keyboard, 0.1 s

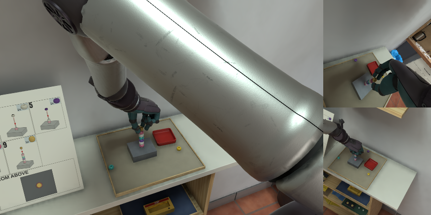R -50 513 622, -1 100 0, 64 0 77, 14, tips 15 33 125, 24 62 125, 6 62 125, -10 40 66, -21 40 59. Camera 630, 1 57 82, 100 -2 0

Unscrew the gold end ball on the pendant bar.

> e1 x8 thumb 0 2 0 index 0 -2 0 middle 0 -3 0
